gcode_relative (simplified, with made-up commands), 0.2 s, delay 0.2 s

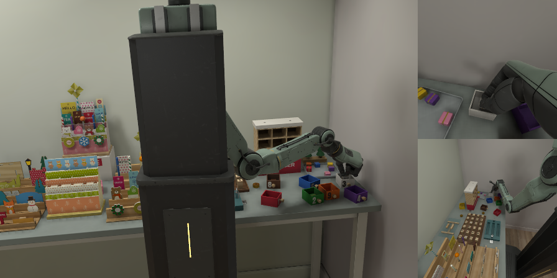R 427 -617 55, 42 -4 -91, -10 -100 0, 0, tips 19 43 149, 23 60 150, 8 53 82, -13 50 72. Base. Camera -1149 -99 781, 94 3 -33, 1 -100 -5

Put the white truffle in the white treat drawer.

G4 P0
